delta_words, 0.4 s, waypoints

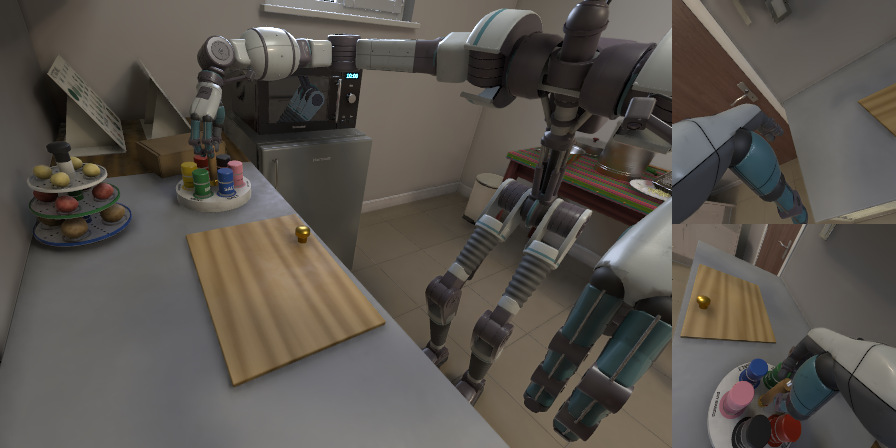R -317 344 893, -1 100 0, -14 0 -99, 25, tips 21 35 153, 30 80 154, 6 80 155. L 246 232 186, 0 100 0, 79 0 62, 119, tips 22 14 152, 30 -130 154, 6 -130 154. Base. Camera 1311, 5 53 85, 100 -10 0

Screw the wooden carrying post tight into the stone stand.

R down 2 away 1 ccw 44 tipright 1 close 3t500502500i500498500m500497500 L right 0 B500500500
